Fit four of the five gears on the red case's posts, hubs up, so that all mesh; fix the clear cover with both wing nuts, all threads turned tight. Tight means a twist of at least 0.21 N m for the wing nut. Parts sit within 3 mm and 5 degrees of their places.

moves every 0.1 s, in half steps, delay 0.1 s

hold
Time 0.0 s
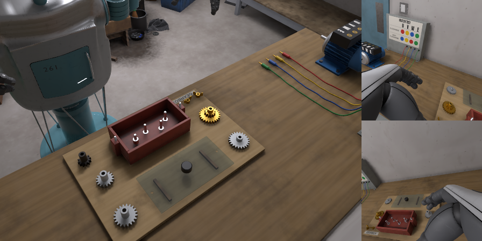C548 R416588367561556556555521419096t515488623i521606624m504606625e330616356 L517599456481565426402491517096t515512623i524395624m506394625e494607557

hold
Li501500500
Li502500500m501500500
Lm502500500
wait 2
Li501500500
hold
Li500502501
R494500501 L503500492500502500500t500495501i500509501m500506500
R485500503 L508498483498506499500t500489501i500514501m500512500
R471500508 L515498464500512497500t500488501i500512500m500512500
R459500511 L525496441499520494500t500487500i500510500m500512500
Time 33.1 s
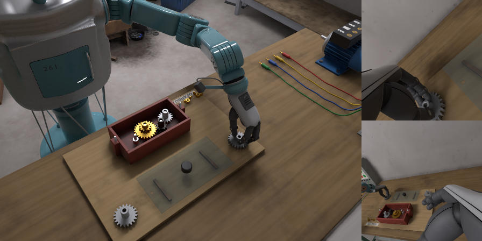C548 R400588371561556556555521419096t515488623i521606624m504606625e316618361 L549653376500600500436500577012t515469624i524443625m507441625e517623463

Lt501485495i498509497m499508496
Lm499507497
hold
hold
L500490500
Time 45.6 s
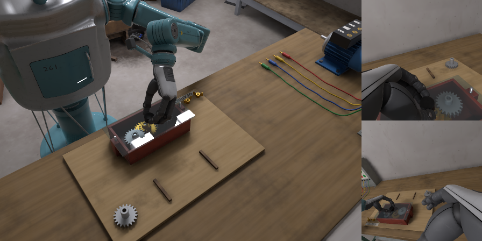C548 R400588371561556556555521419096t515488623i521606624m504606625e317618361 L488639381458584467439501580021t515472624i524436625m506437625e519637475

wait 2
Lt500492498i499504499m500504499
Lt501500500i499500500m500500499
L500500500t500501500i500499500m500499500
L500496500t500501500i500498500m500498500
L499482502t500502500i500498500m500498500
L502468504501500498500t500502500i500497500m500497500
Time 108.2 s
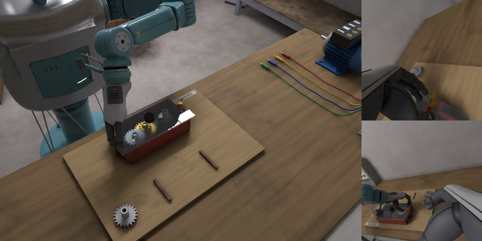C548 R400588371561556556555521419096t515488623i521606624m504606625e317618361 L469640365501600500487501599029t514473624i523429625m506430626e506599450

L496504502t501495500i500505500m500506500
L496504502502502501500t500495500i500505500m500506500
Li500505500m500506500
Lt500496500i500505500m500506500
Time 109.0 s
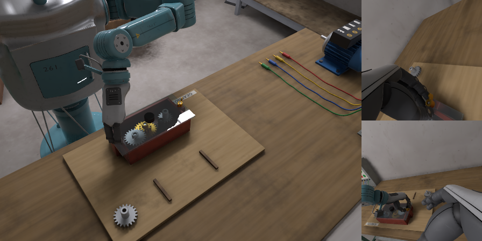C548 R400588371561556556555521419096t515488623i521606624m504606625e317618361 L468641365500600500489500599009t515467625i524441626m507445626e506600450

L501500498500534500500t501489497i499505498m499503497
L501500498500536500500t501489497
L500500497500534500500t500488496i499508497m500503498
L500500497500534500500t499486496i499509497m500503499
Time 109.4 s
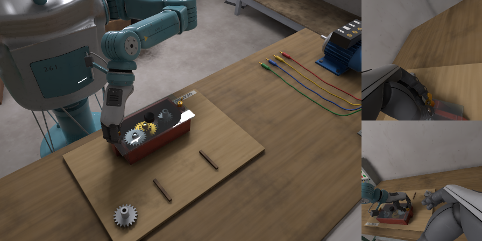C548 R400588371561556556555521419096t515488623i521606624m504606625e317618361 L468641365500600500513500599006t517466625i524441626m506449623e508604451

L500500497500536500500t499484495i499510497m500504499e501510498
L500500497499536502500t499482493i498511496m500504498
L500500497500536500500t499480492i498512496m500503498
L497500498500536500500t499478491i497513495m500503498
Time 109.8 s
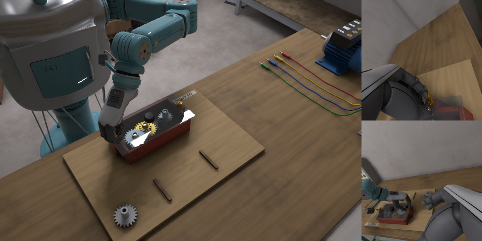C548 R400588371561556556555521419096t515488623i521606624m504606625e317618361 L468641365500600500538500593002t518464624i524441626m506454621e508606450

L497500498500536500500t498479492
L497500498500536500500
L497500498500536500500i498514495
L497500498500536500500
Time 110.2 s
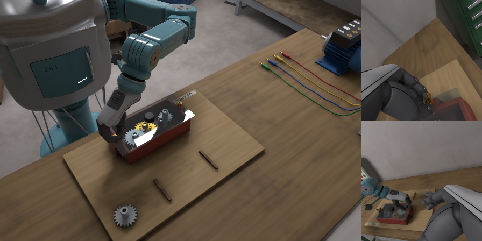C548 R400588371561556556555521419096t515488623i521606624m504606625e317618361 L468641364500600500560500580001t519464624i523440626m506456620e506610447

L497500498500538500500
L497500498501536498500t495479492
L494500498501526498500
hold
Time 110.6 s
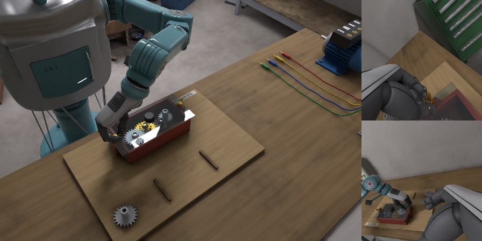C548 R400588371561556556555521419096t515488623i521606624m504606625e317618361 L468641364500600500578500563002t520464624i523440626m506456620e502611443

Lt493479492
hold
Lt496482493i499512496
L497500500t497492497i500505498
Lt500501500i500499500
L497498500i500499500m500499500
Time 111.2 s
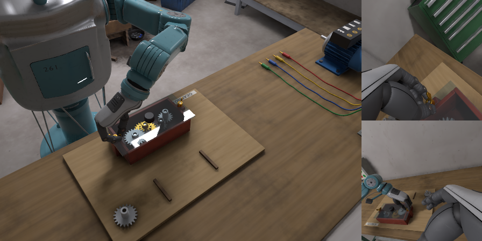C548 R400588371561556556555521419096t515488623i521606624m504606625e317618361 L468641364500600499579500561004t521466625i523439626m506456620e502611443

L497496500t499501500i500498500m500497500
L497484500t499501500i500497500
L499470502t499503500i500495500m501494501e494478498
L502454507496494502500t496509499i500491499m501483503e507472513
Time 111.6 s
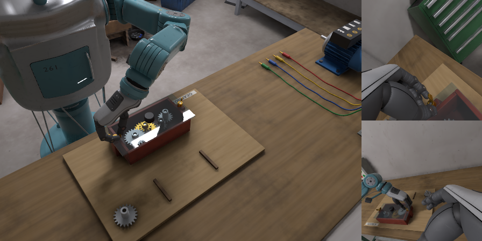C548 R400588371561556556555521419096t515488623i521606624m504606625e317618361 L467637364500600500580500560010t521469625i523435626m506452620e501609443

L506444515492484504500t495512499i500488499m501480504
L511448521489476504500t496508500i501494500m500482504
L513460523486472505500m499489502
L513468525485472506500t499500500i500502500
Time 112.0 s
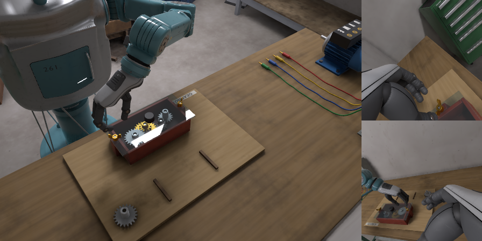C548 R400588371561556556555521419096t515488623i521606624m504606625e317618361 L469626368498599490567509574037t516479625i524427626m506429625e508605451

L512472527485470506500
L512472527485470506500
L512472527484470505500t499500500
L512474527484470505500
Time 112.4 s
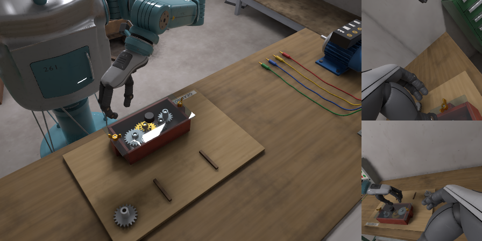C548 R400588371561556556555521419096t515488623i521606624m504606625e317618361 L472620373497598479551519584036t516479624i523428625m506428625e515604462

L510474526485472506500e519482550
L510474526485472506500e516484548
L510474526485472506500e515488547
L510472526484470508500
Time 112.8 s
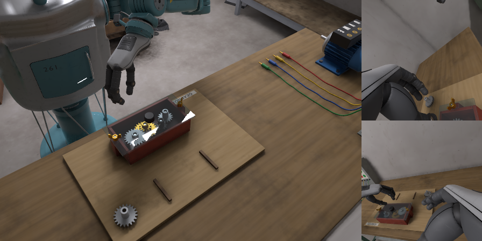C548 R400588371561556556555521419096t515488623i521606624m504606625e317618361 L474615378499595468531531590036t515479624i523428625m506428625e519601473

L510474526485470506500
L508480519489476504500
L506484512492484504500
L502492507496492502500
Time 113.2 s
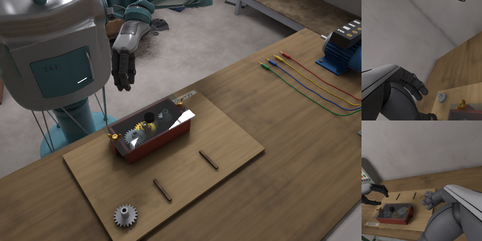C548 R400588371561556556555521419096t515488623i521606624m504606625e317618361 L476610382502591459513540590036t515479624i523428625m506428625e520599479

L502498504
L500500500500500500500
hold
hold
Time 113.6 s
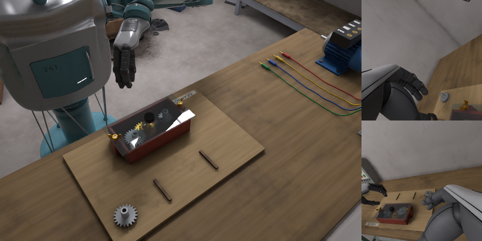C548 R400588371561556556555521419096t515488623i521606624m504606625e317618361 L476609382502591458512541590036t515479624i523428625m506428625e520599479

hold
hold
hold
hold
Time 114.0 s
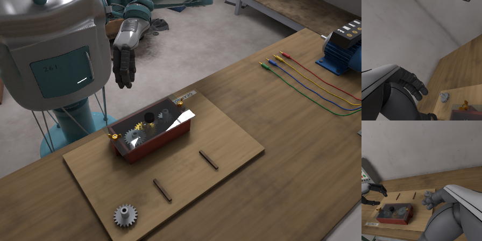C548 R400588371561556556555521419096t515488623i521606624m504606625e317618361 L476609382502591459512541590036t515479624i523428625m506428625e520599479

hold
hold
hold
hold
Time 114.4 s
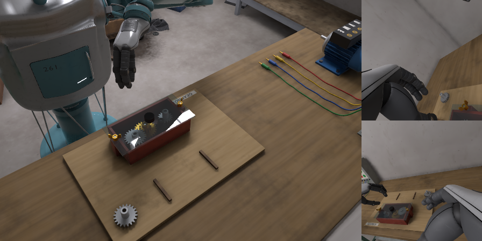C548 R400588371561556556555521419096t515488623i521606624m504606625e317618361 L476609382502591459512541590036t515479624i523428625m506428625e520599479

done
